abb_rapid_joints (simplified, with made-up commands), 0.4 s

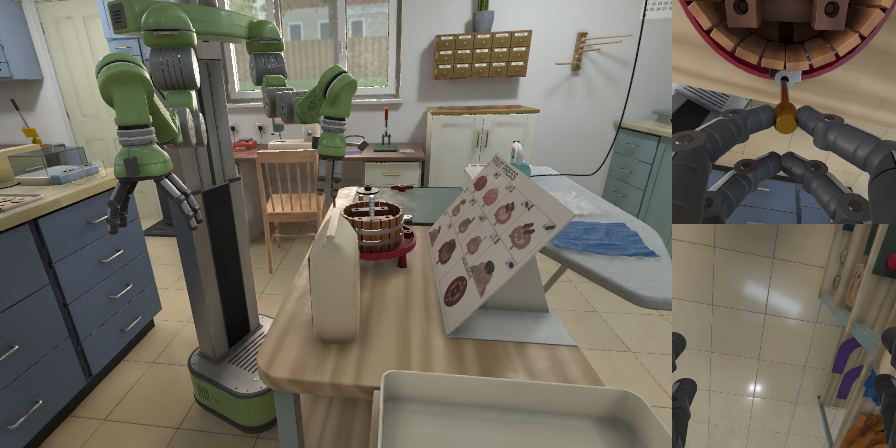R joints 48 2 84 30 110 159 29, 393 -547 216, 0 0 -100, 84 55 0, 126, tips 18 -74 147, 18 74 147, -18 74 147, -18 -74 147. L joints -35 49 27 33 65 -145 -142, 545 -165 196, -12 -7 -99, 55 -84 -1, 11, tips 19 14 146, 18 -13 146, -18 -7 146, -18 4 146. Torso joints 820. Base. Camera 1033 -940 462, -48 80 -37, 86 50 -3
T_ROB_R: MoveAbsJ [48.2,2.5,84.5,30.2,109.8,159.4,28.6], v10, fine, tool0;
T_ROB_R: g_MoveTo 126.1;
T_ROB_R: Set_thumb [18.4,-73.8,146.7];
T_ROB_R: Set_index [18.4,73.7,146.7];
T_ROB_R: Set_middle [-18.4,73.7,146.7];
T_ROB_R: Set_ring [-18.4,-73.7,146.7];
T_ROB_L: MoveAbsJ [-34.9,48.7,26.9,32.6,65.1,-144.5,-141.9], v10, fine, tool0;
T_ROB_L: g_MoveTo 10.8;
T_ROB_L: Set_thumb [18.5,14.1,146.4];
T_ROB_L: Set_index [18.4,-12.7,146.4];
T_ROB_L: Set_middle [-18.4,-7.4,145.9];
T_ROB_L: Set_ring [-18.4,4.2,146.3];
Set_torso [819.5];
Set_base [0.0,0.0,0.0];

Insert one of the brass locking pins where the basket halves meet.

T_ROB_R: Set_index [18.4,73.6,146.7];
T_ROB_R: Set_middle [-18.4,73.6,146.7];
T_ROB_L: MoveAbsJ [-34.5,46.3,28.2,34.6,65.5,-144.1,-142.3], v30, fine, tool0;
T_ROB_L: g_MoveTo 0.0;
T_ROB_L: Set_thumb [18.5,7.7,144.0];
T_ROB_L: Set_index [18.4,-2.7,142.8];
T_ROB_L: Set_middle [-18.4,1.4,142.2];
T_ROB_L: Set_ring [-18.4,-5.1,142.2];
Set_base [-0.1,0.1,0.0];
